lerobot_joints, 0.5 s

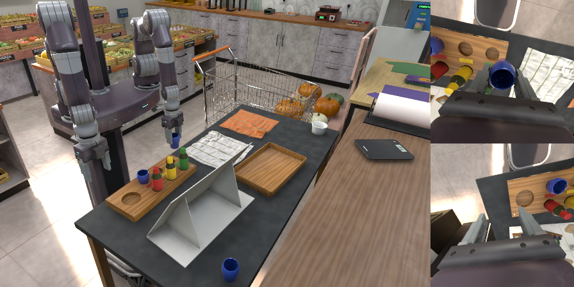R joints 27 14 20 132 0 14 -27, 288 -311 210, 1 0 -100, 0 100 0, 69. L joints -23 6 53 111 -3 10 26, 290 89 148, 0 1 -100, 0 100 1, 53. Torso joints 819. Base. Camera 1049 -752 836, -45 71 -54, 84 55 2
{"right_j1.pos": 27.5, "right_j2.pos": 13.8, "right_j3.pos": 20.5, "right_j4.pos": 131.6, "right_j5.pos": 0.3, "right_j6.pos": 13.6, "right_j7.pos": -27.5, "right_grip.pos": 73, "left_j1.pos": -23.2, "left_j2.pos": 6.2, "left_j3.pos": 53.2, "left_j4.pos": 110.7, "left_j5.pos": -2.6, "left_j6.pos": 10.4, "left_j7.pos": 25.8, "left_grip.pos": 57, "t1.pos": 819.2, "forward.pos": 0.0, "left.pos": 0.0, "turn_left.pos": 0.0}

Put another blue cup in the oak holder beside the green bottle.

{"right_j1.pos": 27.0, "right_j2.pos": 13.7, "right_j3.pos": 20.5, "right_j4.pos": 131.7, "right_j5.pos": -0.3, "right_j6.pos": 13.6, "right_j7.pos": -26.5, "right_grip.pos": 73, "left_j1.pos": -22.7, "left_j2.pos": 6.2, "left_j3.pos": 53.2, "left_j4.pos": 110.7, "left_j5.pos": -2.0, "left_j6.pos": 10.3, "left_j7.pos": 24.7, "left_grip.pos": 46, "t1.pos": 819.2, "forward.pos": -36.0, "left.pos": -37.2, "turn_left.pos": 0.0}
